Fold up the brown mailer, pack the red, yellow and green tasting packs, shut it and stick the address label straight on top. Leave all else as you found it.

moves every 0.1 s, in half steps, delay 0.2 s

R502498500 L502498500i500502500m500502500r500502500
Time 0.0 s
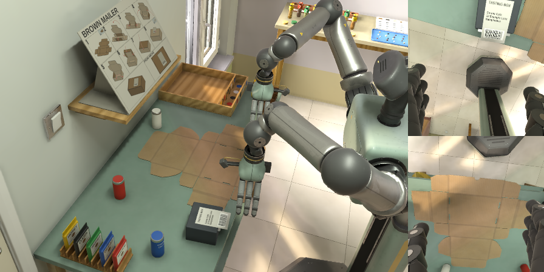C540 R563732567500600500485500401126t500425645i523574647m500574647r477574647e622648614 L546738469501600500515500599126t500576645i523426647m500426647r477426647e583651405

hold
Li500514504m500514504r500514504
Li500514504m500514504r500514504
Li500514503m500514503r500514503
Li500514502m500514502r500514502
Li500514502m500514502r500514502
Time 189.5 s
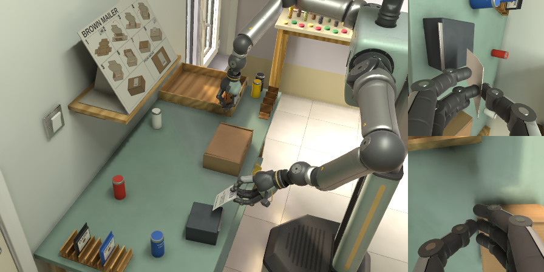C540 R536769632487599505593514467000t500493644i523506646m500507647r477506646e593655668 L541758493421559518443419513000t500513646i523485647m500498643r477485646e613659432

L506498601497502492500
L506498601497502494500
L507496605499504494500
L506496601499504492500e431554545
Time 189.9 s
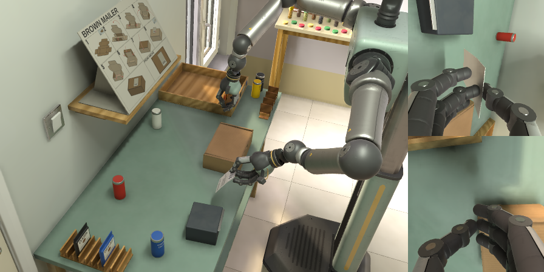C540 R536769632487599505593514467000t500493644i523506646m500507647r477506646e593655668 L542758515425564519438423516000t500512646i523485647m500499643r477485646e603670436

L506498595499502492500
L506498583499502494500
L508500575499502494500
L508498561498502496500e475534532
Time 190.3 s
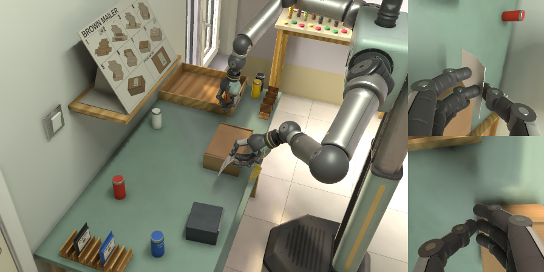C540 R536769632487599505593514467000t500493644i523506646m500507647r477506646e593655668 L543757536429568520434427518000t500512646i523485647m500499643r477485646e589683445

L510500545498502496500e494542521
R504498500 L511502535e506552519
L509502535500502496500e517576526
L509502535498502496500e533598535
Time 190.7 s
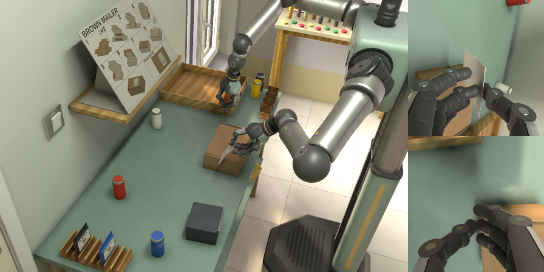C540 R536769632487599505593514467000t500493644i523506646m500507647r477506646e593655668 L543757550432571520432429520000t500512646i523485647m500499643r477485646e583690452

L505500531498502496500e550612543
L504500541e572630564
L505500555498500496500e584638585
L506498563496500496500e571614598
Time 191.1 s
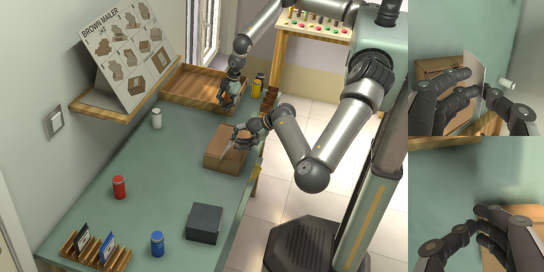C540 R536769632487599505593514467000t500493644i523506646m500507647r477506646e593655668 L544757558434572521431431521000t500512646i523485647m500499643r477485646e590709459

L504494577496502496500e539584608
L503494593499504494500e512564620
L504498601e473530606
L508500601500504500500e436500578
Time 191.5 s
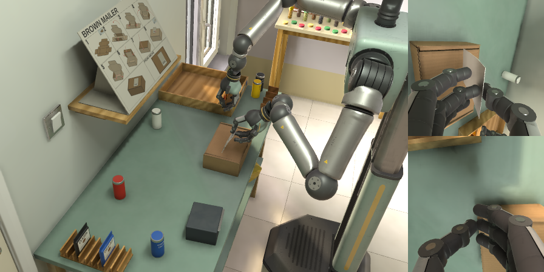C540 R537768632487599505593514467000t500493644i523506646m500507647r477506646e593655668 L545758571437575520429434523000t500512646i523485647m500499643r477485646e605735480

L510500583501504508500e405468541
L512506541505502515500e380430498
L511514511506502517500e373404485
L510518499506500517500e375388499
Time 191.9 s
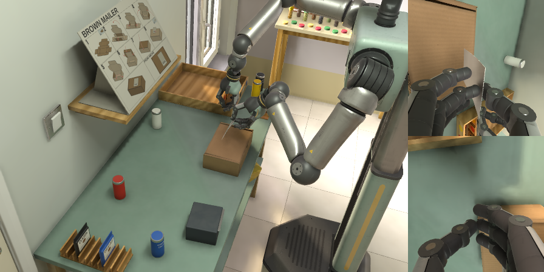C540 R536769632487599505593514467000t500493644i523506646m500507647r477506646e593655668 L546758592437575522429434525000t500512646i523485647m500499643r477485646e593736497

L508520497506500517500e389386525
L507520493506500517500e409394545
L507518491506500519500e434412560
L505512492505498515500
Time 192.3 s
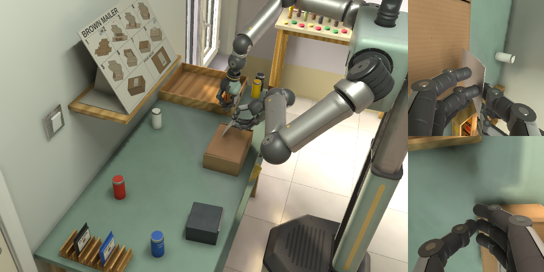C540 R536769632487599505593514467000t500493644i523506646m500507647r477506646e593655668 L548761594428564526439423521000t500512646i523485647m500499643r477485646e566712499

hold
hold
L502500496
hold
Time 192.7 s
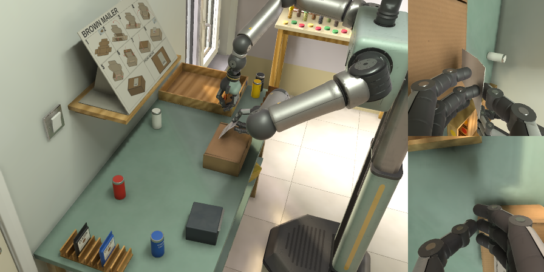C540 R536769632487599505593514467000t500493644i523506646m500507647r477506646e593655668 L548764593421555527448417518000t500512646i523485647m500499643r477485646e557700508

hold
L502510502
R502498498 L504524504
R497504474 L508532501498500498500
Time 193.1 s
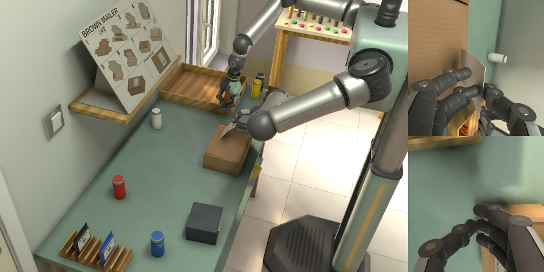C540 R536769632487599505593514467000t500493644i523506646m500507647r477506646e593655668 L548764592422556527447417518000t500512646i523485647m500499643r477485646e557700507

R490512439 L515532495498500496500
R486516416 L517532492499500494500
R485516410 L517530492497500492500
R488518416 L517528494497500490500
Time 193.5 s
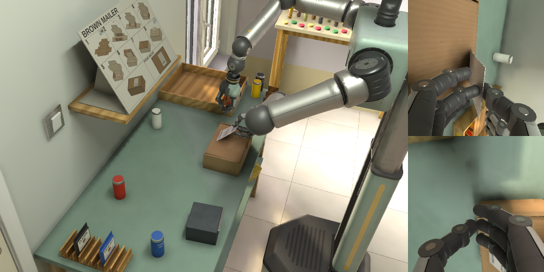C540 R535770626487599504593514467000t500493644i523506646m500507647r477506646e591657663 L550771593423557527446418519000t500512646i523485647m500499643r477485646e556699512

R490520425 L517526496497500488500
R492526439 L514522497495500485500
R495532449 L512522499494500481500
R497530466 L510516499495500485500
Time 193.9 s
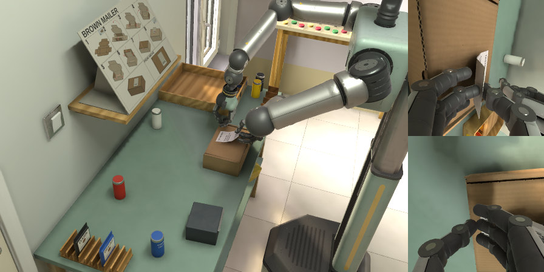C540 R531774608487599505593514467000t500493644i523506646m500507647r477506646e586663648 L553777591427563526440423520000t500512646i523485647m500499643r477485646e557701513

R502526482
R502522496
R504522502 Lt500489494m500494503
R504514502 Lt500485491m500492504
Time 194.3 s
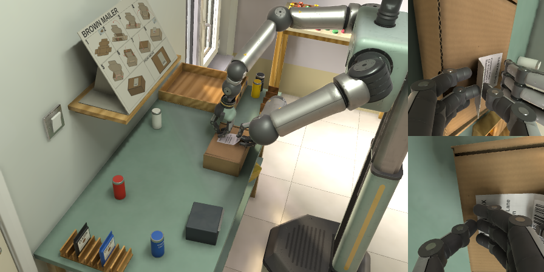C540 R530781599487599505593514467000t500493644i523506646m500507647r477506646e585669640 L555781590433571523433429522000t500512646i523485647m500499643r477485646e560705509

Lt500483489m500490504
Lt500484489m500496502
Lt500489493m500504498
Rt500502499m500499501 Lt500497500m500512495
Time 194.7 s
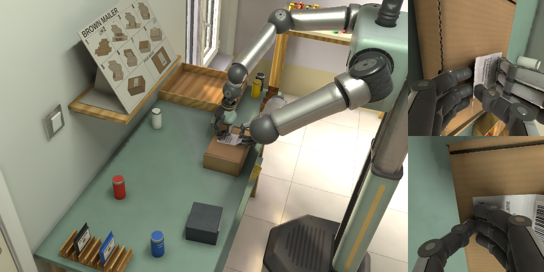C540 R531783599486599505593514467000t500492645i523505646m500506646r477505646e585671639 L555781590433571523433429523000t500503641i523485647m500489647r477485646e560705509

hold
Rm500500501
L498498500
hold
